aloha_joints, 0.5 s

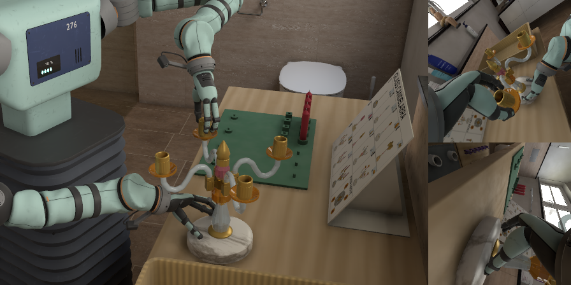R joints 40 29 -69 94 4 -26 -4, 468 35 37, 80 14 -59, -12 99 8, 79, tips 3 -6 103, 13 87 105, 3 84 106. L joints 84 72 -81 136 72 -65 83, 402 120 244, 0 -4 -100, -86 51 -2, 43, tips 13 -11 104, 21 -67 105, 5 -67 105. Torso joints 290. Base. Camera 1036 -834 818, -47 74 -48, 84 55 2
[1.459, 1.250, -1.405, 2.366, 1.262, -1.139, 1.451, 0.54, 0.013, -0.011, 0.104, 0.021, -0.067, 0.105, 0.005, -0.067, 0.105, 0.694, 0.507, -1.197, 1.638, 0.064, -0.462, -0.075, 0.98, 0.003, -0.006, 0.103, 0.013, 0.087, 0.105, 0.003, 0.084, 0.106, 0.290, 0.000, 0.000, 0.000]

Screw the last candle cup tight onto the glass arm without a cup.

[1.704, 0.950, -1.575, 2.325, 1.643, -1.932, 2.817, 0.35, 0.013, -0.019, 0.104, 0.020, -0.058, 0.105, 0.005, -0.059, 0.105, 0.695, 0.502, -1.203, 1.621, 0.066, -0.458, -0.076, 0.93, 0.013, -0.003, 0.105, 0.018, 0.083, 0.106, 0.003, 0.084, 0.106, 0.290, 0.000, 0.000, 0.000]
